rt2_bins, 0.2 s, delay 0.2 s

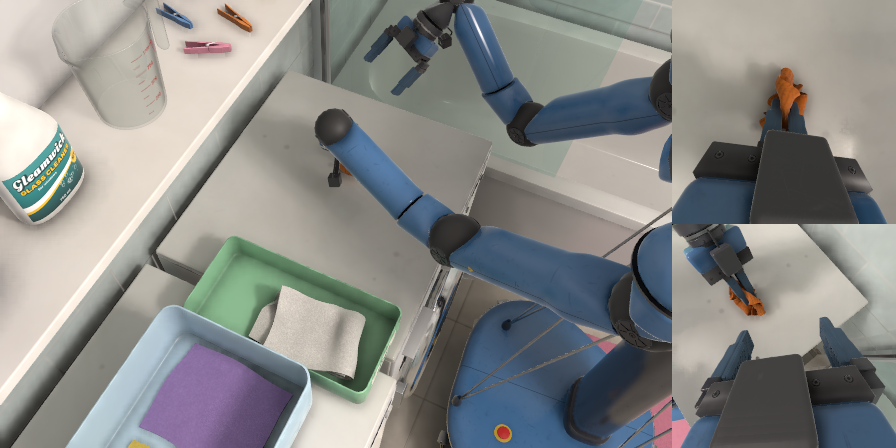R 629 -290 999, 49 51 -71, 82 -54 17, 94. L 646 -145 876, -1 -46 -89, -100 2 -1, 11. Base. Camera 342 693 1995, 20 -49 -85, -93 -38 0

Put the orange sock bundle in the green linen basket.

0 128 128 128 128 128 128 0 132 137 150 125 127 141 240 128 128 128
